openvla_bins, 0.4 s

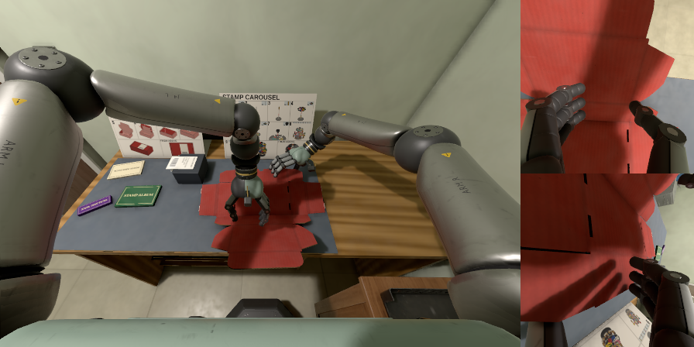R 84 2 734, -71 64 30, -61 -34 -72, 65, tips 0 -42 145, 23 41 147, 0 41 147, -23 41 147. L -37 135 543, 1 90 44, -100 1 -1, 65, tips 0 42 145, 23 -40 147, 0 -40 146, -23 -40 146. Base. Head 0 48. Camera 609, 0 -67 -75

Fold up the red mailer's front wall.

128 128 128 128 128 128 134 128 128 128 128 128 128 128 128 128 128 128 128 129 91 144 131 128 128 131 128 128 128 128 128 128 128 128 128 128 128 128 128 128 128 128 128
